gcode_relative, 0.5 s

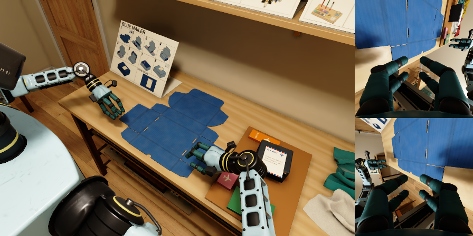R 424 -204 117, 5 81 -59, -1 -59 -81, 22, tips 19 -19 131, 19 19 131, -19 19 131, -19 -19 131. L 423 185 107, -1 -76 -64, -1 -64 76, 22, tips 19 19 131, 19 -19 131, -19 -19 131, -19 19 131. Base. Camera 49 -388 743, 57 39 -72, 58 -81 2

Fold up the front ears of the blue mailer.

T1 G91 G1 X-0.8 Y-1.9 Z-2.2 A-0.9 B-0.2 C0.5 S22.0
T2 G91 G1 X0.0 Y0.0 Z0.0 A0.0 B0.0 C0.0 S22.0
